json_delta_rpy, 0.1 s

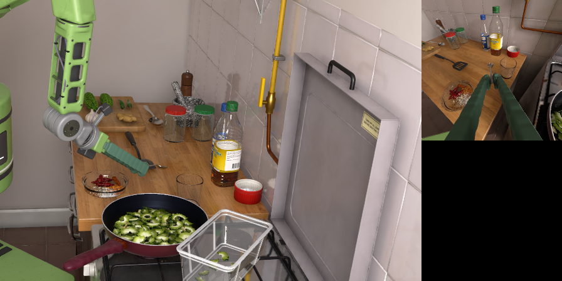R 462 303 139, 14 79 -59, 99 -13 6, 7. Camera 1466 -1045 906, -46 81 -37, 85 53 9

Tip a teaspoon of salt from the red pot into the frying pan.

{"arm": {"position": {"x": 14.6, "y": 16.4, "z": 5.6}, "rotation": {"roll": -2.3, "pitch": 0.5, "yaw": 1.0}, "grip": 0.00}}
